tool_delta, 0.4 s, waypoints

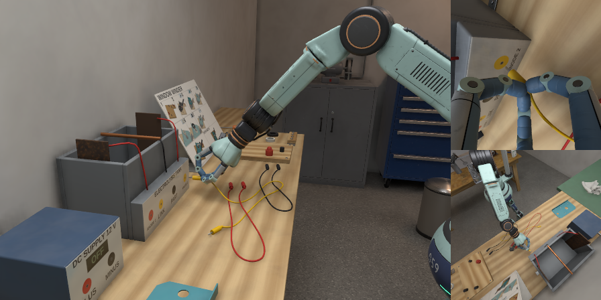R -65 419 996, -64 77 3, 73 63 -26, 2, tips 0 -7 129, 9 3 133, -10 3 133. Camera 470, 0 31 95, 100 -1 0

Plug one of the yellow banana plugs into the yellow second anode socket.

R498493509500500500498t500503499i488495491m511496492
